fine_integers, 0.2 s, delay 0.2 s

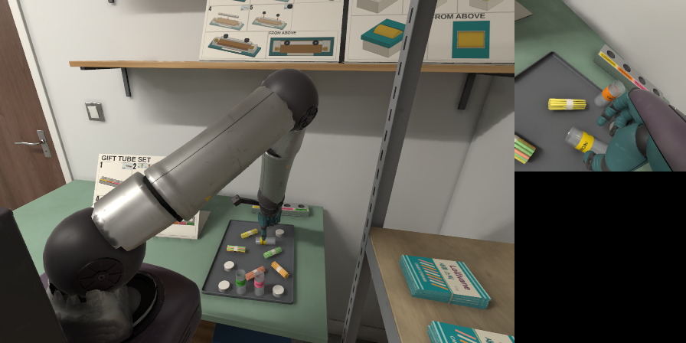R 578 -120 55, -1 3 -100, 99 17 0, 24, tips 15 20 124, 15 74 126, 7 43 74, -10 40 66, -21 39 60. Base. Camera -158 -270 612, 89 21 -40, 23 -97 1
57812,-12031,5514,-20116,-23810,-238,2368,1477,1991,12443,1530,7381,12591,656,4337,7392,-1028,3978,6641,-2107,3937,5984,0,0,0

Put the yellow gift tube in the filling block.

57680,-10986,6458,-22201,-26258,4882,2391,1472,2002,12443,1523,7427,12585,655,4343,7408,-1041,3974,6547,-2067,3942,6001,-12,-12,0
